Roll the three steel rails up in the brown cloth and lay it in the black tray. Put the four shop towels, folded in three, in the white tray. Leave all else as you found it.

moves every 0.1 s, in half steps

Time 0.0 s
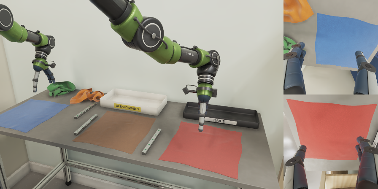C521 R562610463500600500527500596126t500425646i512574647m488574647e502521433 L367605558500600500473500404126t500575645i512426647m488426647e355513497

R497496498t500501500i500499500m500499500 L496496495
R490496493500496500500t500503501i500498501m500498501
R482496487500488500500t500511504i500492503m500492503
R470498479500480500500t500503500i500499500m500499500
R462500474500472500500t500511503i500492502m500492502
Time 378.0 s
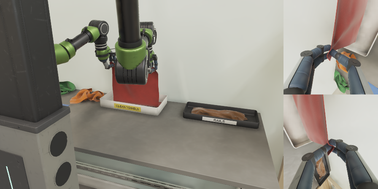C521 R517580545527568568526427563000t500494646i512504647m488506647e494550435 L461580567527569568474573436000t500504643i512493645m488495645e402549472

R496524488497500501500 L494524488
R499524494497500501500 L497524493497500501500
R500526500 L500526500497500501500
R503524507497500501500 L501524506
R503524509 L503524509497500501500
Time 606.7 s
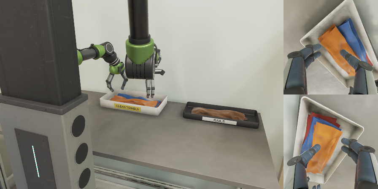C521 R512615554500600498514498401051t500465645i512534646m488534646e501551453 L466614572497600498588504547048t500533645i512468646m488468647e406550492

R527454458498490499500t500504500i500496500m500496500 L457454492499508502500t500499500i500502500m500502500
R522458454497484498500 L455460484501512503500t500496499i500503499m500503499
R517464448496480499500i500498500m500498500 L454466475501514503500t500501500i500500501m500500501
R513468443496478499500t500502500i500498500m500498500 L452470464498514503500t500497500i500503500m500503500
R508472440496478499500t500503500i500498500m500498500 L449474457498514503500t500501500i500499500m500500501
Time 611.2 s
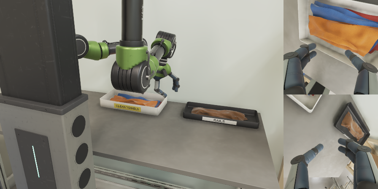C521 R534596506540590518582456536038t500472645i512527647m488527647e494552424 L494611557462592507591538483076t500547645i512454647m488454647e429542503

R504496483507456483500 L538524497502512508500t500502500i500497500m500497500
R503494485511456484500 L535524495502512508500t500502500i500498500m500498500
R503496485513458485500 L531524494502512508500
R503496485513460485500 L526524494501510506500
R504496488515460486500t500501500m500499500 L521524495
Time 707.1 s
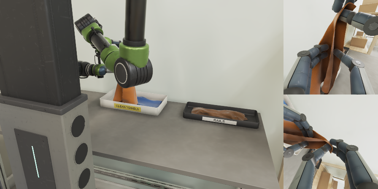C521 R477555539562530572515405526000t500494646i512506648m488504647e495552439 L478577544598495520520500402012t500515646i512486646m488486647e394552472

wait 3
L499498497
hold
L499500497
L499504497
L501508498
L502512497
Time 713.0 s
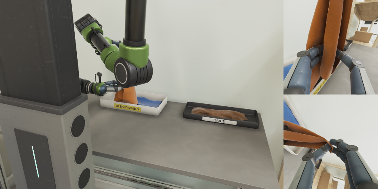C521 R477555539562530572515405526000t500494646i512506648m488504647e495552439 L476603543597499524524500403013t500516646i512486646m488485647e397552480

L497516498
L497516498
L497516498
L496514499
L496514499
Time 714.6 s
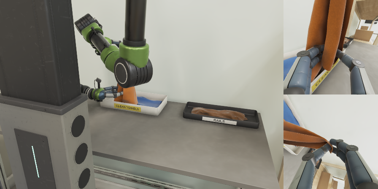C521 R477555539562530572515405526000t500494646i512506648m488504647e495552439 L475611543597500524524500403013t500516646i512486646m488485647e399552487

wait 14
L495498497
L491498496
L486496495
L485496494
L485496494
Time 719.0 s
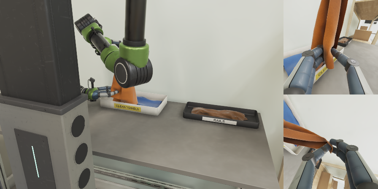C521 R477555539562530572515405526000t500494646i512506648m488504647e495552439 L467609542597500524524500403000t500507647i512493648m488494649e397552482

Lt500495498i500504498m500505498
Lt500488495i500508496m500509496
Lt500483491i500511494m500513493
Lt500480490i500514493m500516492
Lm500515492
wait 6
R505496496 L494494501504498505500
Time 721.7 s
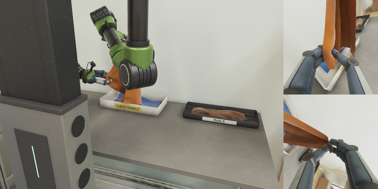C521 R490549540554534577515406530000t500494646i512506648m488504647e499552434 L460594551587529541528541413000t500505646i512494647m488495648e394551461

R539486507499494502500 L501452527521490526500
R539486510499494502500 L503450524522492528500
R541486511499494502500 L506448526522490528500
R541486514499494502500 L508446527522490528500
R543486515499494502500 L510444531522490528500
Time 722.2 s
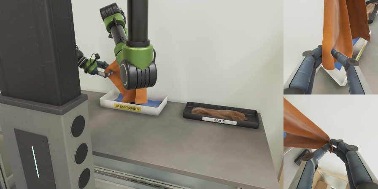C521 R497547542550535579515406532000t500494646i512506648m488504647e499552433 L460585557578538551524557421000t500505646i512494647m488495648e392550459

R543486518499494502500 L512444532522492528500
R542486520499494502500 L513442534522492528500
R543486522501494503500 L515442535522490528500
R543488522501494503500 L515442535522490528500
R542490524499492502500 L515444537522490528500
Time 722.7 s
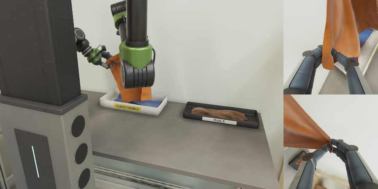C521 R505545547546536581516407533000t500494646i512506648m488504647e498552435 L462576563568543560517570431000t500505646i512495647m488495648e390551462

R542492524499492502500 L515444537522490528500
R539494525499494502500 L515448537521490526500
R538496526499494502500 L517450536522492525500
R535496527499494502500 L516452533519492525500
R534498528499494502500 L518454534520492524500
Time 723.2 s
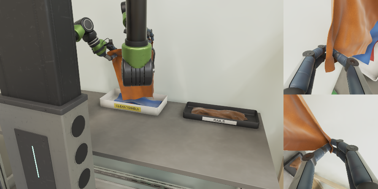C521 R513544553542538583515408535000t500494646i512506648m488504647e498552439 L466565572555545570506582443000t500505646i512495647m488495648e392552470

R532498527499494502500 L518458534519492525500
R529498528499494502500 L519460533520492524500
R528498527 L519462533518492523500
R528498527499496502500 L518466530517492521500
R526496525499496502500 L518466530517492521500
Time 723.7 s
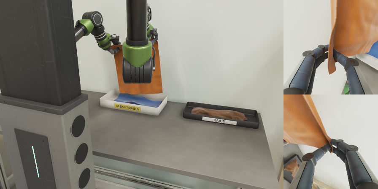C521 R518544559538539584515408536000t500494646i512506648m488504647e498552445 L469558579544544578495588453000t500505646i512495647m488495648e397552479

R526498525499496502500 L518470530515494520500
R522498525499496502500 L518472527515494520500
R520498524499496502500 L516474526515494517500
R517498521499496502500 L514478522513494516500
R513498514 L511484515
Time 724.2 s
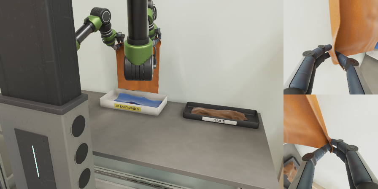C521 R523544564535540584515409538000t500494646i512506648m488504647e499551450 L472554584536541584486591461000t500505646i512495647m488495648e403552485

R507498507
hold
L498496499
hold
hold
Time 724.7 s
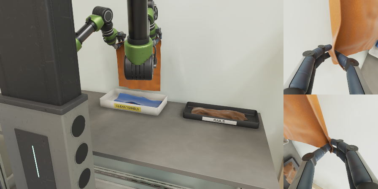C521 R523544564535541584515409538000t500494646i512506648m488504647e500551451 L473552585535541584485591462000t500505646i512495647m488495648e405551486

hold
hold
hold
L497498498
hold
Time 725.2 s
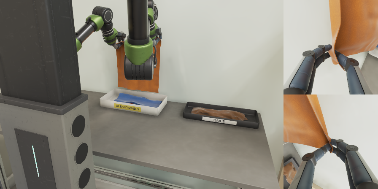C521 R523544565535541584515409538000t500494646i512506648m488504647e500551451 L473552585535541584485591462000t500505646i512495647m488495648e405551486

hold
hold
L498500499
hold
hold
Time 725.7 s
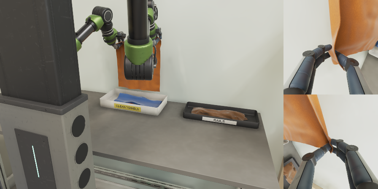C521 R523544565535541584515409538000t500494646i512506648m488504647e500551451 L473553585535541584485591462000t500505646i512495647m488495648e405551486

hold
hold
hold
hold
hold
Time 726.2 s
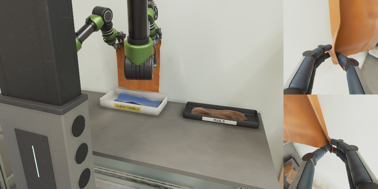C521 R523544565535541584515409538000t500494646i512506648m488504647e500551451 L473553585535541584485591462000t500505646i512495647m488495648e405551486

hold
hold
hold
hold
hold
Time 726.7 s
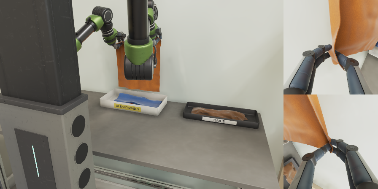C521 R523544565535541584515409538000t500494646i512506648m488504647e500551451 L473553585535541584485591462000t500505646i512495647m488495648e405551486

hold
hold
hold
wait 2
R500502500499500502500 L500502500499500502500
R502506504 L502506501
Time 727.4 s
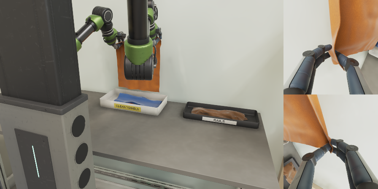C521 R523544565535541584515409538000t500494646i512506648m488504647e500551451 L473553585535541584485591462000t500505646i512495647m488495648e405551486

R503510507496500502500 L505512503498500503500
R504512508 L505516506496500502500
R504514508496500502500 L505518506496500502500
R504518508496500502500 L504518508496500502500
R502520508493500503500 L504522508496500502500
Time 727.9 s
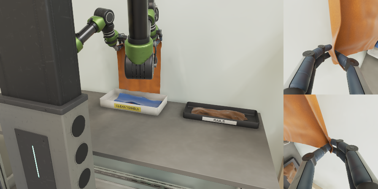C521 R524547566534543583517410540000t500494646i512506648m488504647e500551453 L474556587534544583483590460000t500505646i512495647m488495648e406551488

R503524507 L503524507495500504500
R503524507493500503500 L503526507
R502526504 L501528506493500503500
R498526499493500503500 L500528500
R496524492493500503500 L496528495493500503500
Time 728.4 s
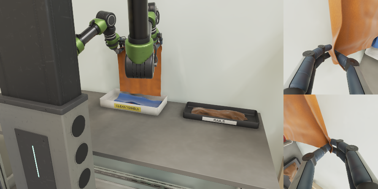C521 R524552568533547582518412543000t500494646i512506648m488504647e500550454 L474561588533547582482588457000t500505646i512495647m488495648e407551489

R493522485493500503500 L494524488493500503500
R492520480493500503500 L493522483493500503500
R489520473493500503500 L490520476493500503500
R487518466493500503500 L487518469493500503500
R485516463493500503500 L485516463493500503500
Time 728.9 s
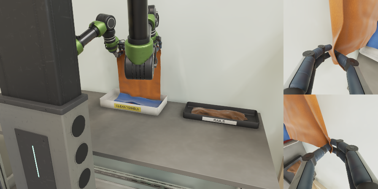C521 R523556564533552579520414548000t500494646i512506648m488504647e500551451 L473566585532551580480586453000t500505646i512495647m488494648e405551487

R483514461493500503500 L484514460493500503500
R485516463493500503500 L484516460493500503500t500483491
R486518464 L485518463493500503500
R487520466496500502500 L485520465495500504500
R487522466496500502500 L484524467495500504500
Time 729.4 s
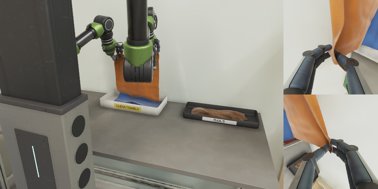C521 R520560557532555577521416551000t500494646i512506648m488504647e499552446 L470569578531555577479583449000t500505646i512495647m488494648e402552483

R487524469496500502500 L486524468496500502500
R487526469494500501500 L487526469496500502500
R489526470494500501500 L487526469494500501500
R489526470494500501500 L488528472
R489528473496500502500 L489528473496500502500
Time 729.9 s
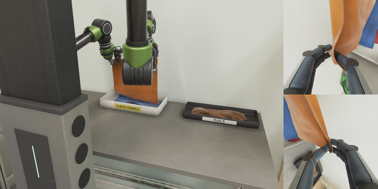C521 R518565552531558575522418554000t500494646i512506648m488504647e499552440 L468575572531558576478582447000t500505646i512495647m488494648e398552479

R490528476496500502500 L490528476496500502500
R492528477496500502500 L492526477496500502500
R492526477496500502500 L490528479496500502500
R492524480496500502500 L490526479496500502500
R491524482496500502500 L491524482496500502500
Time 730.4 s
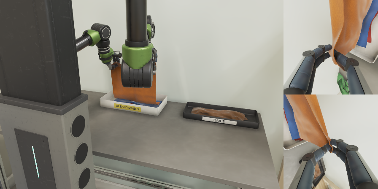C521 R516570548530560574523420556000t500494646i512506648m488504647e498552436 L466580568530560574477580444000t500505646i512495647m488494648e395552476

R493522483496500502500 L493522483496500502500
R494522484496500502500 L493522485496500502500
R495520487 L493520485
R496518488497500501500 L495518487497500501500
R497512491 L495512489497500501500
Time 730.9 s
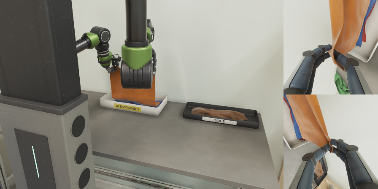C521 R515575545529562572524422558000t500494646i512506648m488504647e498552433 L465584566529562573476578443000t500504646i512495647m488494648e394552475

R497506493
hold
hold
L498500499
hold
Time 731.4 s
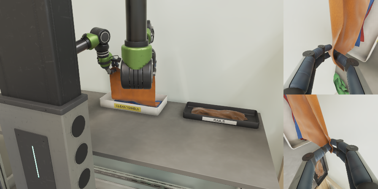C521 R515576545529563572524422558000t500494646i512506648m488504647e498552432 L465585565529563572476578442000t500504646i512495647m488494648e394552474

hold
hold
hold
R497502493499500502500 L497502493
R496506488 L495506489
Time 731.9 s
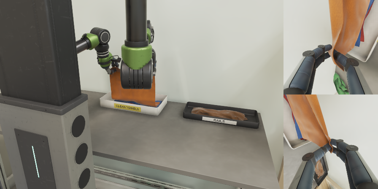C521 R515576545529563572524422558000t500494646i512506648m488504647e498552432 L465586565529563572476578442000t500504646i512495647m488494648e394552474

R494510484497500501500 L493512485498500499500
R493514483 L494514484
R493516485 L493516485497500501500
R494518488497498501500 L495518489
R497520493 L497520493497500501500
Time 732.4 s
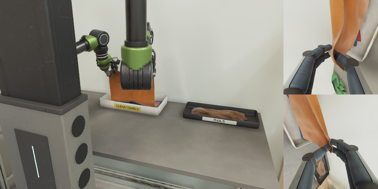C521 R514578542529564571524423559000t500494646i512506648m488504647e498552430 L464588563529564571476577441000t500504646i512495647m488494648e392552473

R499522497496500502500 L499524497497500501500
R503526502496500502500 L501526503497500501500
R503528507496500502500 L503528507496500502500
R505530511496500502500 L505530511496500502500
R505528513496500502500 L505530513496500502500
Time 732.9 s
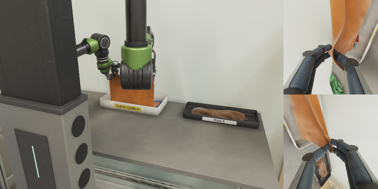C521 R514584543528566570525425561000t500494646i512506648m488504647e498552431 L464594563528566570475575439000t500504646i512495647m488494648e393552474

R507528515494500501500 L506530516494500501500
R509528518494500501500 L506528519494500501500
R510528521494500501500 L508526523494500501500
R511528527496500502500 L511528527495500504500
R513526531496500502500 L513526531495500504500
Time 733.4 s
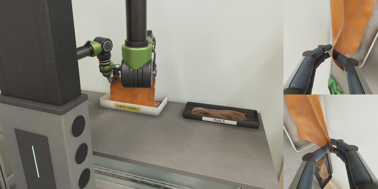C521 R516589547527569567526427564000t500494646i512506648m488504647e498552436 L466599567528568568475573437000t500504646i512495647m488494648e397552477

R513528534495500504500 L513528534495500504500
R515528535493500503500 L513526534493500503500
R515528535493500503500 L513528534
R513526534493500503500 L513526534494500501500
R514526532493500503500 L513528534493500503500
